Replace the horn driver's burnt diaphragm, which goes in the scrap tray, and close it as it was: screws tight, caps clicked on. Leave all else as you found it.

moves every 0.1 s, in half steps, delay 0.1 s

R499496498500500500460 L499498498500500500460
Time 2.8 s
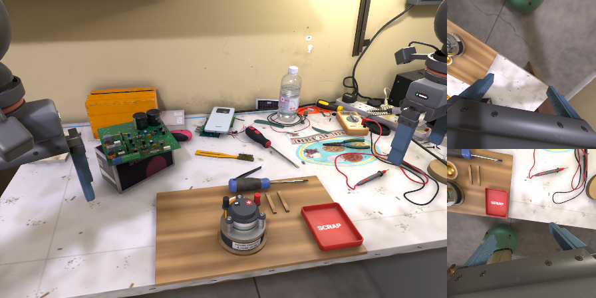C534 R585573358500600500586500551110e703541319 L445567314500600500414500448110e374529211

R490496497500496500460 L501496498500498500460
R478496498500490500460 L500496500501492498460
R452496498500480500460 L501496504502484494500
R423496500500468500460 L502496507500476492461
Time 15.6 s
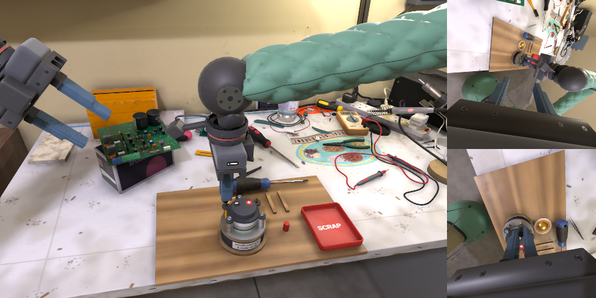C534 R503598356500600500484500599010e627518356 L454557347570571512570429512050e378525219

R465496456e452496509
R453504446e439496509
R457520450e438504511
R468540459e448518514
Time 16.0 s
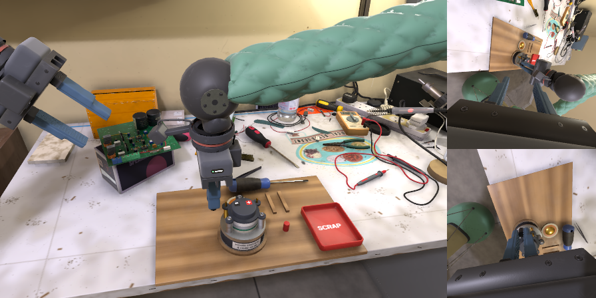C534 R496597348500600500484500599010e619515356 L454557347570571512570429512050e378525219

R484560476e460530515
R495576490e470540518
R501568498e478542517
R502554499e481534513
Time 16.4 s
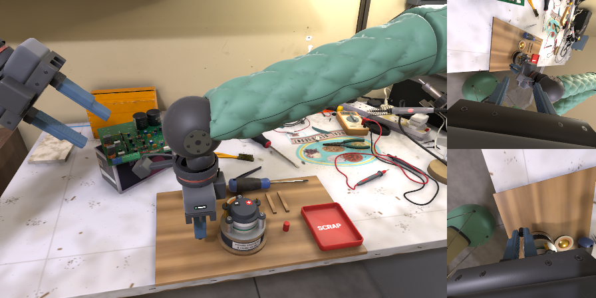C534 R491610342500600500484500599010e611519359 L454557347570571512570429512050e379525219

R501538496e485526510
R501520496500500500516
R502508499
hold
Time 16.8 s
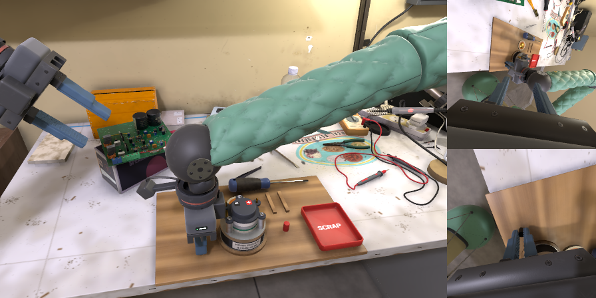C534 R491619342500600500484500599010e609523360 L454557347570571512570429512050e378525219

hold
hold
hold
R501498498
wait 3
R502484499
R502464499500500500520
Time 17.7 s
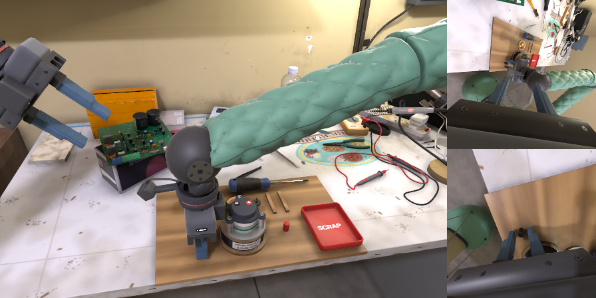C534 R491620342500600500484500599026e609523360 L454557347570571512570429512050e378525219

R502438501e506480493
R502418501e505472489
R503420503e509474490
R508440509e510486495
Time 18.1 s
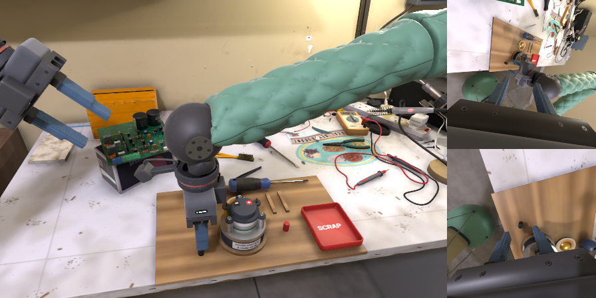C534 R491608343500600500484500599046e612518358 L454557347570571512570429512050e378525219

R518466530e519502499
R534486554e530516503
R547496574e543524502
R555498587e548526502
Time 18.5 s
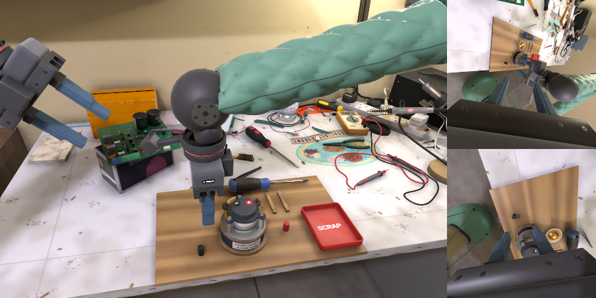C534 R495600349500600500484500599046e618516357 L454557347570571512570429512050e378525219

R558498592e548528502
R558498592e544528500
R557512590e535532502
R553526587e528534504
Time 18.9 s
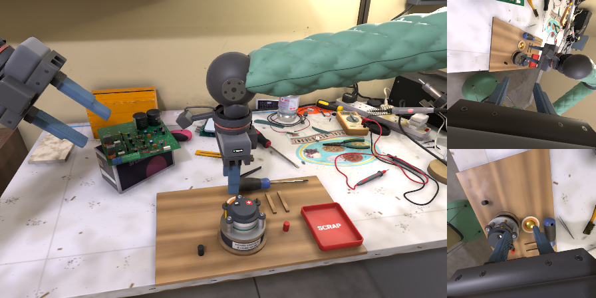C534 R507600369500600500484500599046e631521356 L454557347570571512570429512050e378525219

R548542577e517536507
R538550561e508536509
R524542538e499532510
R511526518e493520508
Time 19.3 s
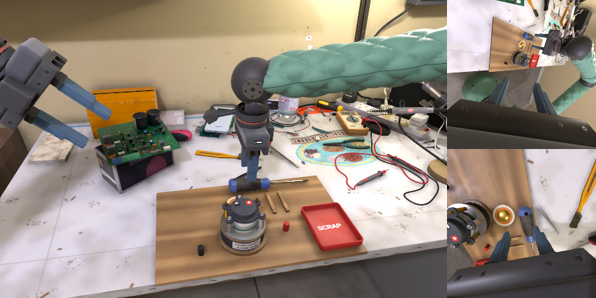C534 R517609387500600499484501599046e638528357 L454557347570571512570429512050e378525219

R503508503
R501500498
hold
hold
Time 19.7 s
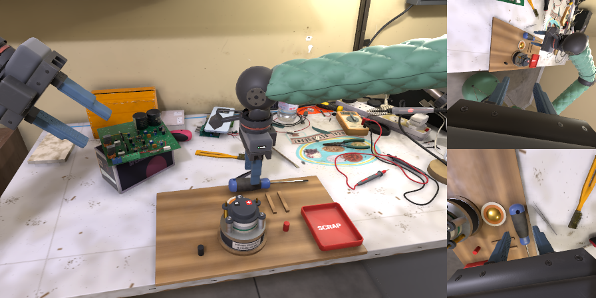C534 R519613389500600500484500599046e638530357 L454557347570571512570429512050e378525219

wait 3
R499494496
hold
R499496498
hold
hold
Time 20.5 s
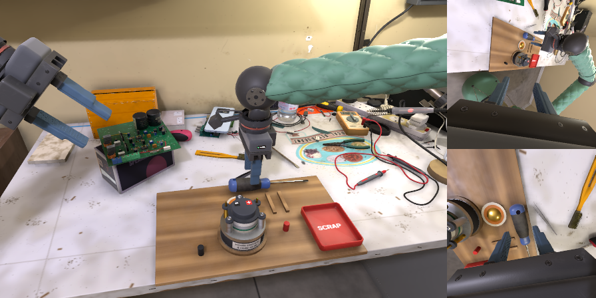C534 R519613389500600500484500599046e638529357 L454557347570571512570429512050e378525219

R499502498
R499508498
R501516498
R501524498
R501528498
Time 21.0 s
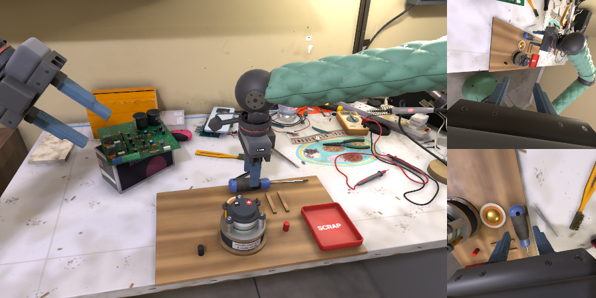C534 R518615389500600500484500599046e638531357 L454557347570571512570429512050e378525219

R499526498
R499518498e483510508
R501512496e484504506
hold
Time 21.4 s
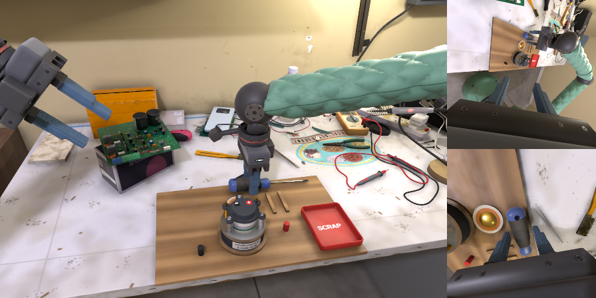C534 R518621389500600500484500599046e637533358 L454557347570571512570429512050e378525219

hold
R498496499500500500460
R498496499500500500460
R499496498500500500460
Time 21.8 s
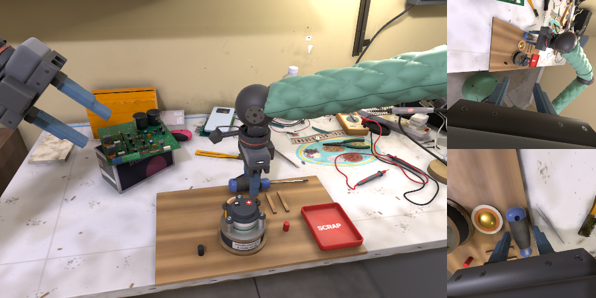C534 R519622389500600500484500599046e637533358 L454557347570571512570429512050e378525219

hold
hold
hold
R501498498500500500467
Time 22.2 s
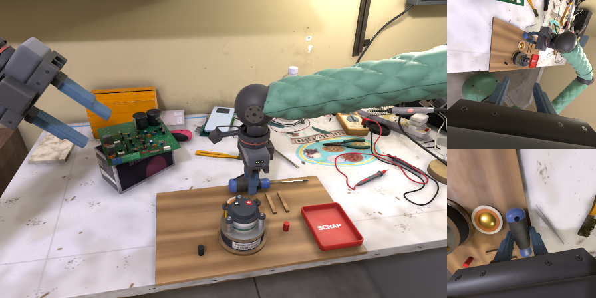C534 R518622389500600500484500599033e637533358 L454557347570571512570429512050e378525219

hold
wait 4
R501486498
R501474498
R497458495500500506500
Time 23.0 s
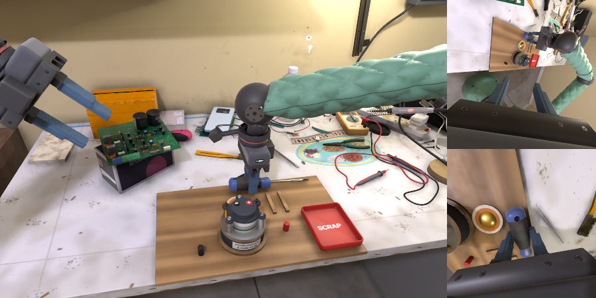C534 R519620389500600500484501599033e637533358 L454557347570571512570429512050e378525219

R497446491498500512500 L502496499
R494442486498500520500e528502492 L513498504
R489442480495500530500e541512489 L529502515
R488446478494498534500e545520488 L553506532
